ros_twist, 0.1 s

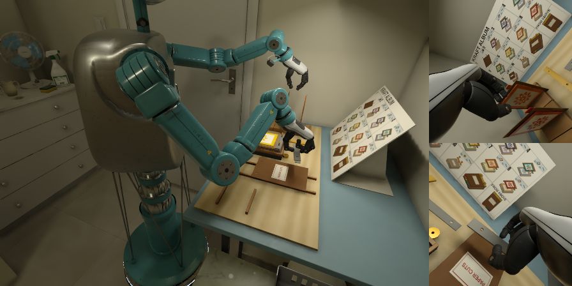R 536 -211 106, 0 0 -100, 87 -49 0, 9, tips 18 30 107, 18 63 107, 6 45 63. L 675 91 251, 19 26 -95, -82 57 0, 15, tips 15 -32 124, 21 -62 125, 4 -62 126. Base. Camera 111 -770 540, 18 83 -52, 98 -22 -1

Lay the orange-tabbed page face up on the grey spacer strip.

right_twist: {linear: {x: 0.000, y: 0.000, z: 0.000}, angular: {x: 0.00, y: 0.00, z: 0.00}}
right_gripper: {position: 0.000}
right_thumb: {thumb_x: 0.000, thumb_y: 0.000, thumb_z: 0.000}
right_index: {index_x: 0.000, index_y: 0.000, index_z: 0.000}
right_middle: {middle_x: 0.000, middle_y: 0.000, middle_z: 0.000}
left_twist: {linear: {x: 0.178, y: 0.007, z: -0.010}, angular: {x: 0.26, y: -0.15, z: -0.01}}
left_gripper: {position: 0.015}
left_thumb: {thumb_x: 0.000, thumb_y: 0.000, thumb_z: 0.000}
left_index: {index_x: 0.000, index_y: 0.000, index_z: 0.000}
left_middle: {middle_x: 0.000, middle_y: 0.000, middle_z: 0.000}
cmd_vel: {linear: {x: 0.000, y: 0.000}, angular: {z: 0.00}}
